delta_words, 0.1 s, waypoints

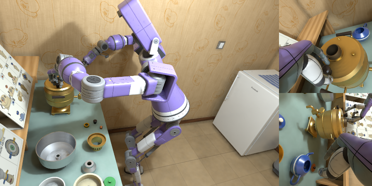R -320 707 1292, -64 76 13, -20 1 -98, 14, tips 15 26 124, 15 67 125, 6 44 75, -10 41 66. L -378 664 958, 1 100 -1, 82 -1 -57, 29, tips 15 -25 124, 24 -68 125, 6 -69 126, -10 -42 59. Base. Camera 909, 9 56 83, 99 -16 0

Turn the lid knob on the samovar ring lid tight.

R right 0t501500500i501500500m500500499r500500500 L away 1 ccw 34 open 1t500500500i500500500m500500500r500501506 B499500500
